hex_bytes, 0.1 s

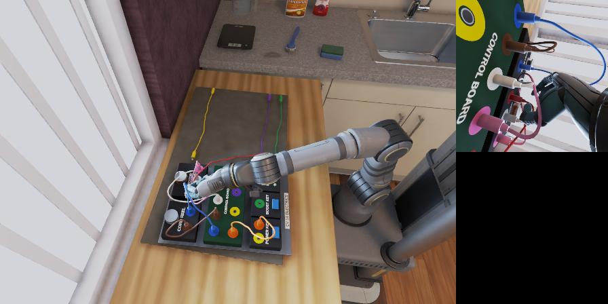R -97 640 383, -58 61 55, -74 -11 -67, 12, tips 14 22 91, 14 57 92, 5 37 63. Base. Camera 1623, 0 79 61, 100 1 0

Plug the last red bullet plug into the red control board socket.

7EC7FF7DF800800800DE5800800800800800800800800800800800800
